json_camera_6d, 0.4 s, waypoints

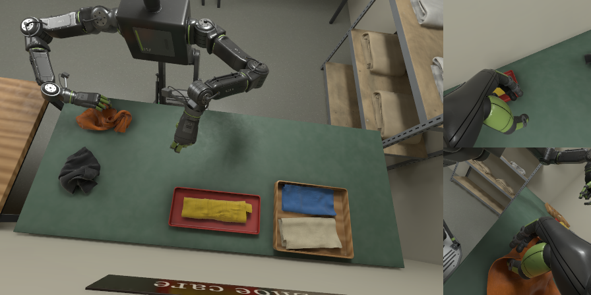R -577 -208 1062, 32 30 90, 95 -12 -29, 17, tips 15 29 124, 24 61 125, 6 61 125, -10 40 66, -21 39 59. L -176 -27 809, -43 27 86, 10 -93 35, 33, tips 15 -23 124, 24 -71 126, 6 -71 125, -10 -40 66, -22 -39 60. Base. Camera 1005, 8 -33 -94
{"right": {"position": [-0.577, -0.208, 1.062], "rotation": [-0.018, -0.948, 0.318, 0.949, -0.117, -0.294], "gripper": 0.017, "thumb": [0.015, 0.029, 0.124], "index": [0.024, 0.061, 0.125], "middle": [0.006, 0.061, 0.125], "ring": [-0.010, 0.040, 0.066], "little": [-0.021, 0.039, 0.059]}, "left": {"position": [-0.176, -0.027, 0.809], "rotation": [-0.899, -0.231, -0.372, 0.097, -0.933, 0.346], "gripper": 0.033, "thumb": [0.015, -0.023, 0.124], "index": [0.024, -0.071, 0.126], "middle": [0.006, -0.071, 0.125], "ring": [-0.010, -0.040, 0.066], "little": [-0.022, -0.039, 0.060]}, "base": [0.000, 0.000, 0.000]}

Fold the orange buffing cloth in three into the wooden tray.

{"right": {"position": [-0.577, -0.208, 1.063], "rotation": [-0.015, -0.947, 0.320, 0.946, -0.117, -0.303], "gripper": 0.004, "thumb": [0.015, 0.036, 0.124], "index": [0.024, 0.053, 0.125], "middle": [0.006, 0.053, 0.125], "ring": [-0.010, 0.040, 0.066], "little": [-0.021, 0.040, 0.059]}, "left": {"position": [-0.176, -0.027, 0.809], "rotation": [-0.899, -0.232, -0.373, 0.097, -0.933, 0.346], "gripper": 0.034, "thumb": [0.015, -0.023, 0.124], "index": [0.024, -0.072, 0.126], "middle": [0.006, -0.071, 0.125], "ring": [-0.010, -0.040, 0.065], "little": [-0.021, -0.039, 0.060]}, "base": [0.000, 0.000, 0.000]}
